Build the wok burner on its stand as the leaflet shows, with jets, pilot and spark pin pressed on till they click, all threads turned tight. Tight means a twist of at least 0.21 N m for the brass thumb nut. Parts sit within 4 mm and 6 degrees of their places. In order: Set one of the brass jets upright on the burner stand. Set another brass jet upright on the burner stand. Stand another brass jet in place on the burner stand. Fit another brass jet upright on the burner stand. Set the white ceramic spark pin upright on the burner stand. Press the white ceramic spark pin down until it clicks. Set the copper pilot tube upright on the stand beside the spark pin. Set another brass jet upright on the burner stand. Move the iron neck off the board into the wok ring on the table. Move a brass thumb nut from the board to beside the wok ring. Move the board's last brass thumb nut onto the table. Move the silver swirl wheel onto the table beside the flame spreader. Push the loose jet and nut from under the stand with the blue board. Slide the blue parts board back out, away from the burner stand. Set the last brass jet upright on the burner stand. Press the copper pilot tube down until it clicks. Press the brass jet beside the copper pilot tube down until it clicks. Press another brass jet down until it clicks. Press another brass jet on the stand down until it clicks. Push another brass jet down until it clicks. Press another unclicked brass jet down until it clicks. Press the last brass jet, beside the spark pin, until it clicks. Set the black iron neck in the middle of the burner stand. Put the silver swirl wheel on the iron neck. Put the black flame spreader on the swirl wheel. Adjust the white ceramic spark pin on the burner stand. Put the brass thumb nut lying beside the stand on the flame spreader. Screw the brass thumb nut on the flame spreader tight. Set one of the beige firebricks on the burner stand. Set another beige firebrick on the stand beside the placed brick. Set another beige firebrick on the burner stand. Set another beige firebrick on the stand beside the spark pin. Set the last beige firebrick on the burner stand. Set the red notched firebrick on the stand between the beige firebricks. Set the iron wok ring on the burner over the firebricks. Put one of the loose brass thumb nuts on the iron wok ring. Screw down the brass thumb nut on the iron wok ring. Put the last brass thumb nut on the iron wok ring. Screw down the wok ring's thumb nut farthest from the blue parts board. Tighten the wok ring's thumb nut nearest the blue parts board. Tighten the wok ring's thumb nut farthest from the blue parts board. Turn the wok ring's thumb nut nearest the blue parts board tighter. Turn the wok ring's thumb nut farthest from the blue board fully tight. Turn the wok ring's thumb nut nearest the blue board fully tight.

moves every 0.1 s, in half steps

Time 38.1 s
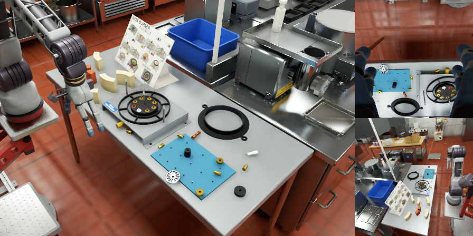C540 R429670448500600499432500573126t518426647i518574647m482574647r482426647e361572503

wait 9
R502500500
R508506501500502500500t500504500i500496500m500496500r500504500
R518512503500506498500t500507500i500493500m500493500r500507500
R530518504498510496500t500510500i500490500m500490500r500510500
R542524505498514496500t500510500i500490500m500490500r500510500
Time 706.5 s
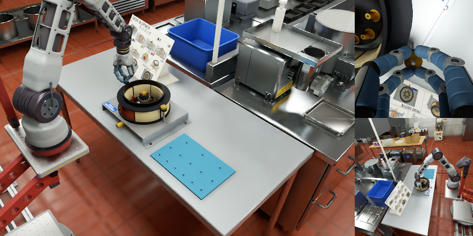C540 R443715579500600500405500530003t518490645i518509646m482507645r482493644e410584523

Rt500517491i500473484m500476486r500520489
R500498500500502500500t500518490i500472483m500474484r500522487
R502498500500514500500t499519490i500471483m500474484r500522487
R502498500500528500500m500473484r500523487
R504498498500534500500t499513493
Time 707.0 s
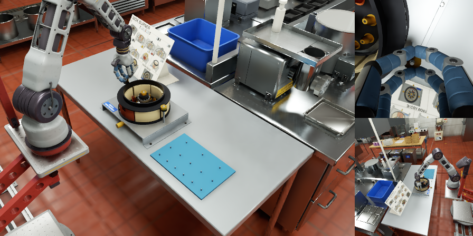C540 R442715580500600500409500542000t519498642i518505645m482507645r482497643e410584523

R504500498500532500500t499513493
R504500498500520500500m500471483
hold
hold
R502502498498516500500i500473483m500470482
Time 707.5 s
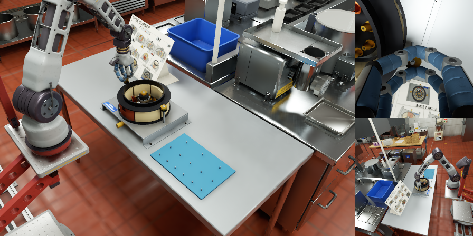C540 R442715580500600501415499553000t519499641i518505645m482508646r482499642e410584523

R502502498498526500500
R502502496500520500500
hold
R502502496
hold
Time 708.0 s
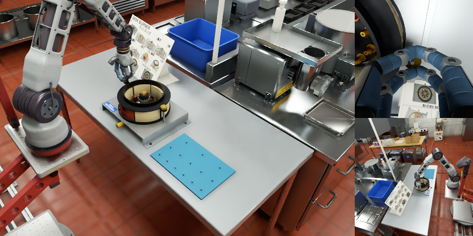C540 R442715580499600500421499561000t520499641i518505645m482508646r482500642e410584523

R502502496500506498500
R502502496500518498500
R502502496500528498500
R502502496500522500500t499512495m500469481
hold
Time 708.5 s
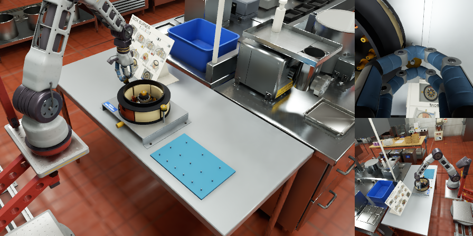C540 R443715580499600499428499569000t520499641i518505645m482509646r482500642e410585524

R502502496502506498500r500519488
Rt499512494i500473483m500468481r500520488
hold
R502502496502508498500i500472482r500520487
R502502496500520498500
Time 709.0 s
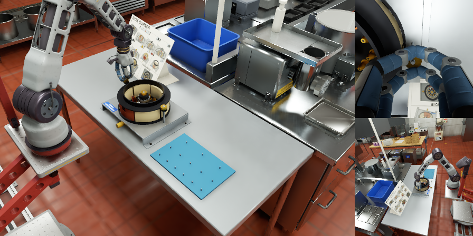C540 R443715580499600500430499572000t520499641i518505645m482509647r482501642e410584523

R502502496500530498500m500467480
R500502496500524498500t498512494
hold
R500502496502506498500
hold
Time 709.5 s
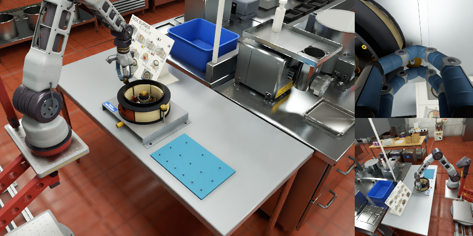C540 R443715580499600500439499580000t520500641i518506646m482510647r482501642e410585524

Rt498491506i500500501m500497500r500493505
R500502496500506498500t498494506i500498501m500494500r500495505
R502502496500518498500t498495505m500494499
R502506494500528500500i500494497m500493497r500495502
R502508496500522500500t498503499i500480490m500479490r500508496
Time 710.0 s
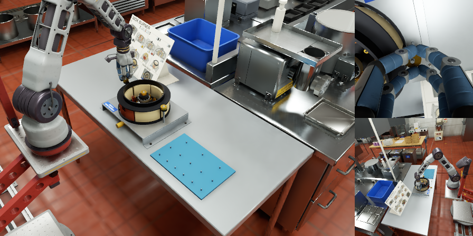C540 R443714580500600501450499587000t520498644i518509649m482512649r482502643e410584523

R500508496t498511494i500469482m500467482r500518489
Rt498516491i500463476m500461476r500524484
Rt498516491
Rt499515492i500465477r500523485
Rt499506496i500475485m500473485r500513492
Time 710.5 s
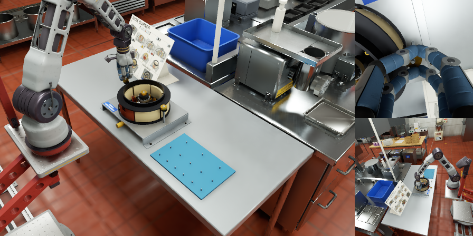C540 R443714580500600501452499588000t520500643i518508648m482510649r482502643e410584523

Rt499490501i500497494m500495494r500492500
Rt499478504i500513498m500510498r500477504
Rt499478504i500515499m500512498r500476504
Rt499477506r500476506
Rt498482504r500479504
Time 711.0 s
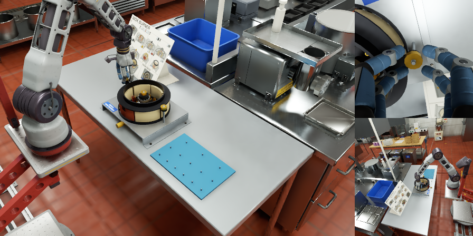C540 R443715579500600501452499588029t519477647i518522647m482521646r482480646e410584523

Rt499496501i500502500r500491502
R500500500500498500500t500501500r500498500
R500500500500488500500t500503500
R500500500500478500500
R500498500500474500500r500501500
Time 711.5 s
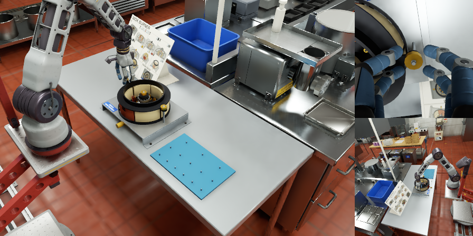C540 R443715579500600500443500582030t518477647i518523647m482523646r482476647e410584523

R500498500500474500500
R500500500500484500500
R500502500500494500500
R500500500
hold
R500500500500498500500t500503500i500498500m500499501r500502500
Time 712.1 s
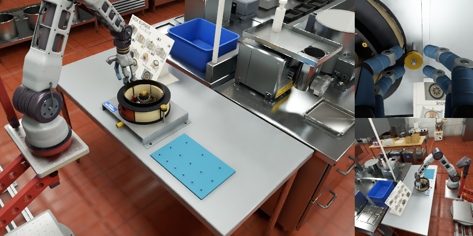C540 R443715579500600500435500576030t518477647i518523647m482523646r482477647e410584523

R500500500500486500500t500506500i500495500m500496501r500505500
R500500500500472500500t500509499i500491500m500492500r500508500
R500500500500466500500t500506500i500489500m500490500r500511500
R500502500500466500500t500506500i500495500m500494500r500505500
R500502500500466500500t500505500i500495500m500495500r500505500
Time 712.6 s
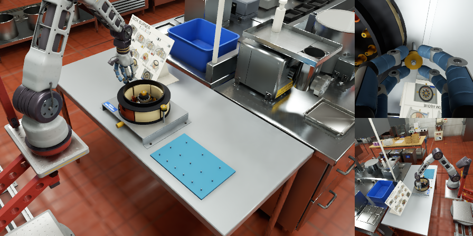C540 R443715579500600500419500559011t518486647i518513647m482514647r482486647e410584523

R502502500500468500500t500503499i500496499m500496499r500504499
R502500500500480500500t500506497i500490496m500490496r500510496
Rt500509496i500486494m500486494r500514494
Rt500506497i500488495m500490496r500510496
hold
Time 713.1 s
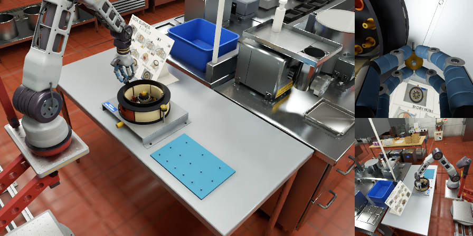C540 R443715579500600500411500546003t519490645i518509646m482509645r482491645e410585523

Ri500490496m500492497
hold
Rr500507497
hold
hold
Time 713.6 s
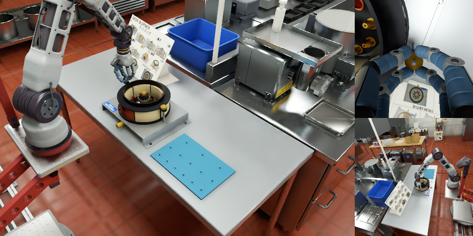C540 R443715579500600500411500546003t519490645i518509646m482509646r482492645e410585523

hold
hold
Rm500491496r500508496
Rt500507497i500488495m500489495r500511495
Rt500512494i500481490m500482490r500517491
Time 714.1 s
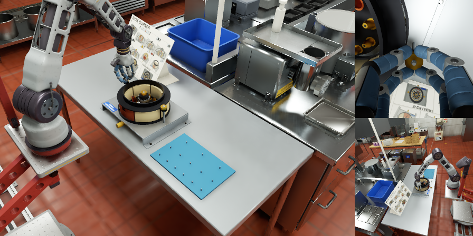C540 R443715579500600500411500546002t519491645i518508646m482509645r482492645e410585523

R500498500i500480489m500481490r500518490
R500498500500510500500t499512494i500478487m500481489r500521488
R500498500500522500500t499511494i500475485m500479488r500523486
R500498500500528500500t499513493i500473484m500477486r500526485
R500498500500526500500t499508496i500477487m500480489r500523487
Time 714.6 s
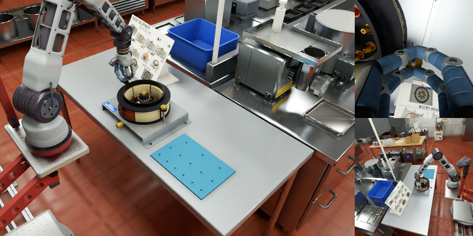C540 R443716579500600500418500557000t520499641i518505644m482504643r482494644e410585524

R502498500500516500500t499511495i500474484m500477486r500526484
Rr500526484
Rm500476486r500527484
R500498500i500473483
R500498500500506500500t498511494
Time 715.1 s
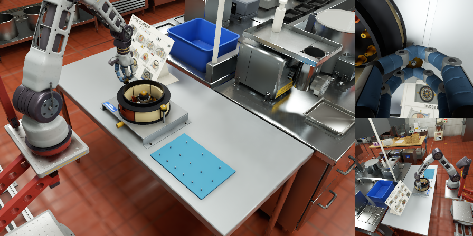C540 R443715579500600500422500562000t520500641i518505645m482503644r482495645e410585524

R500498500500518500500i500472482m500475485r500527483
R500498500500528500500
R500500500500522500500r500527483
Rt498512494i500472482
hold
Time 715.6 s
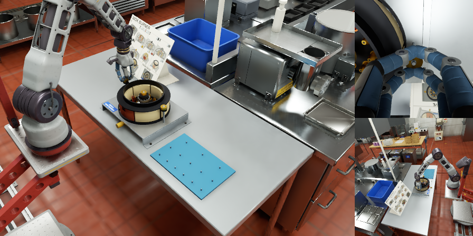C540 R443715579499600500431500573000t520500641i518505646m482504644r482496645e410585524

Rm500474484
R500500500500506498500
R500500500500518498500i500471481
R500500500500528500500r500527482
R500500500502522500500
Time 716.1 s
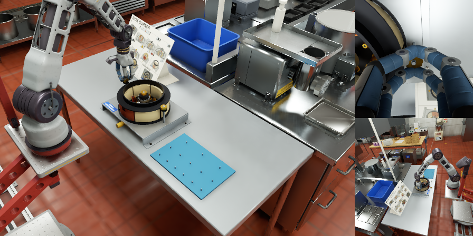C540 R443715579500600500437500578000t520501641i518506646m482504644r482497645e410585524

hold
Rr500525483
R500500498500502500500
R500500498500504500500
R500500498500516500500i500469479
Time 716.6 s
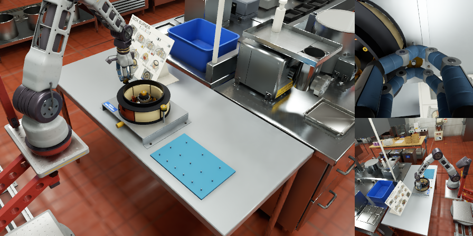C540 R443715579500600500443500582000t520501641i518507647m482504644r482498644e410585523

R498500498500528500500
R498500500500522500500m500473483
Rm500472482
hold
hold
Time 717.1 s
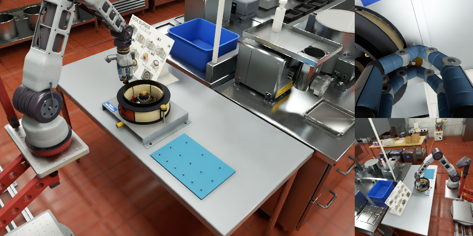C540 R443715579499600500454500589000t520501641i518507647m482506645r482499644e410584523

R500500498500518498500
R500500498500530498500
R500502500500524500500
R500502500r500522486
Ri500468479
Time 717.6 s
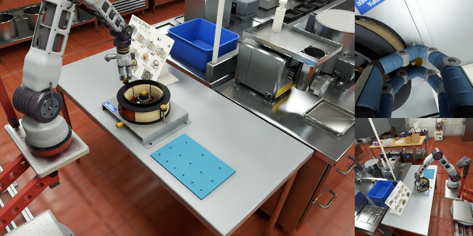C540 R443715579500600500467500595000t520501641i518508647m482507646r482501643e410584523

hold
Rm500469481
Ri500468480m500470482r500520487
Rt499502499i500480487m500481489r500509493
Rt499487504i500500496m500501497r500490501
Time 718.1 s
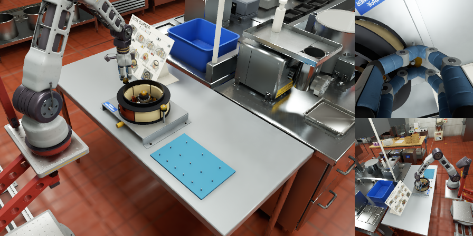C540 R443715579500600501468500595000t520501641i518508648m482508647r482501642e410584523

Rt499477505i500514499m500513500r500477504
Rt499475505i500518500m500514500r500477505
Rt499476505i500518502r500476506
Ri500507501r500477506
Rt500499501r500493502
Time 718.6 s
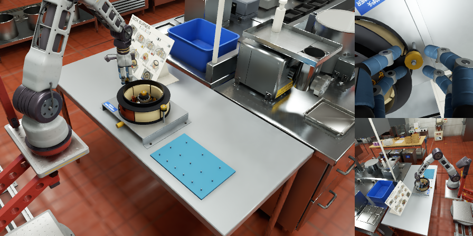C540 R443715579500600500468500595036t519473647i518524646m482522646r482479646e410584523

R500500500500496500500t500504500i500499500r500496501
R500500498500486500500r500497500
R500498500500474500500i500499500
R500498500500468500500
R500500500500470500500r500499500
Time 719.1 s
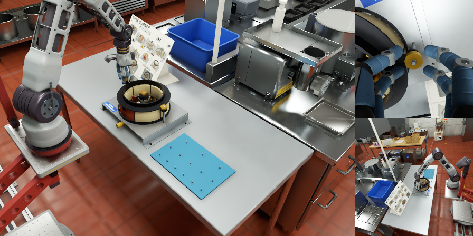C540 R443715579500600500453500588031t519476647i518523647m482523646r482475647e410584523

R500500500500482500500r500502500
hold
hold
R502500500500514500500t500502500i500498500m500499500r500502500
R502500498500528502500t500505500i500495500m500496500r500505500
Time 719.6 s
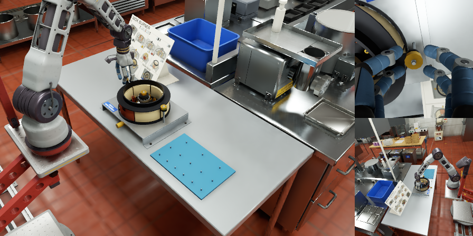C540 R443715579500600500449500586030t519477647i518523647m482523646r482477647e410584523

R502500498500522502500t500505500i500495500r500505500
Rt500505500i500495500m500496500r500505500
Rt500505500i500495500m500496500r500505500
Rt500505500i500495500m500496500r500505500
Rt500505500i500495500m500496500r500505500
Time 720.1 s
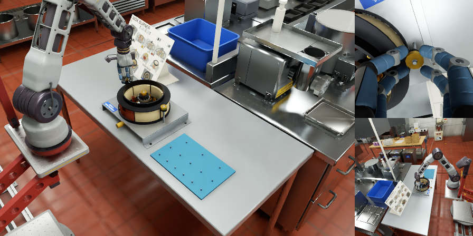C540 R443715579499600500458500591015t519485647i518515647m482517646r482484647e410584523

Rt500505500i500495500m500496500r500505500
Rt500505500i500495500m500496500r500505500
R500500500500502500500t500505500i500499500m500496500r500505500
R500500500500510498500t500501500m500496501r500506500
R500500500500518498500m500496500r500506499
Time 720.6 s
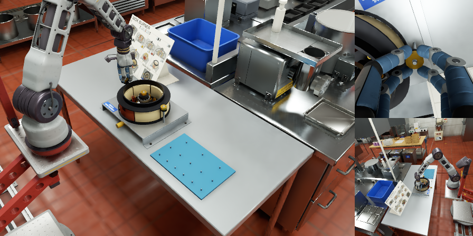C540 R443715579500600500461500592007t519490647i518513647m482513647r482491647e410584523

R498500500500524500500t500505498i500493498m500495498r500505498
R500500500500522500500t500514494i500482492m500484492r500515492
R500500500500514500500t500519491i500476488m500478488r500521488
R500500500r500520488
Ri500479489m500482491r500520489
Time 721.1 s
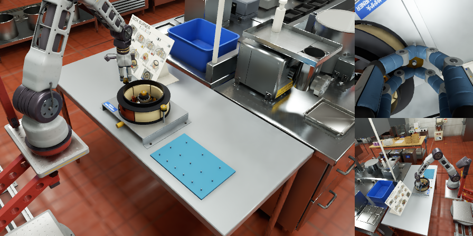C540 R443715579500600500475500597000t520501643i518507645m482506644r482495645e410584523

Rt499508496
hold
R500500500500502500500
R500500498500512500500t498507497i500477488m500483491r500521488
R500500498500520500500t498506497i500479489m500484492r500520489
